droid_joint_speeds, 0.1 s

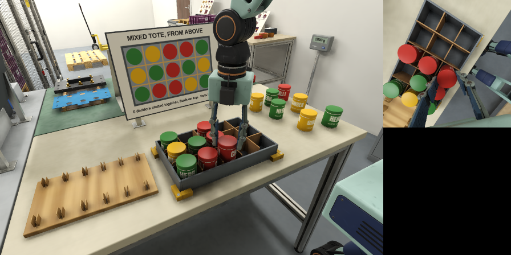R joints -34 21 -7 126 4 33 68, 370 176 100, 0 -1 -100, -70 -72 0, 53. Torso joints 375. Base. Camera -17 454 436, 77 -35 -53, -43 -90 -4

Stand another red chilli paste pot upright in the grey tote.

[0.02, 0.11, 0.02, 0.03, 0.03, -0.15, -0.02, 0.69, 0.000, 0.000, 0.000, 0.00]
